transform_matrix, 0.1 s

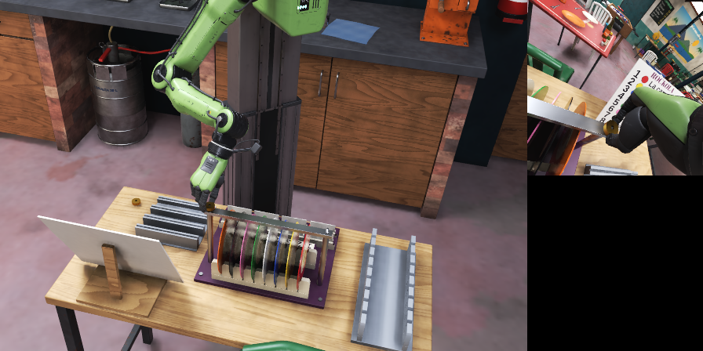R 360 -420 998, -9 -5 -99, 51 -86 -1, 8, tips 15 31 124, 15 63 125, 7 45 63, -11 43 55. Base. Camera 1400 -866 1956, -69 40 -60, 48 88 4
matrix: 0.852 0.515 -0.093 0.360 0.513 -0.857 -0.047 -0.420 -0.104 -0.008 -0.995 0.998; gripper: 0.008; thumb: 0.015 0.031 0.124; index: 0.015 0.063 0.125; middle: 0.007 0.045 0.063; ring: -0.011 0.043 0.055
base: 0.000 0.000 0.000

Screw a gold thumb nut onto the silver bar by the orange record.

matrix: 0.872 0.485 -0.067 0.365 0.484 -0.875 -0.028 -0.417 -0.072 -0.008 -0.997 0.999; gripper: 0.000; thumb: 0.024 0.063 0.109; index: 0.021 0.033 0.111
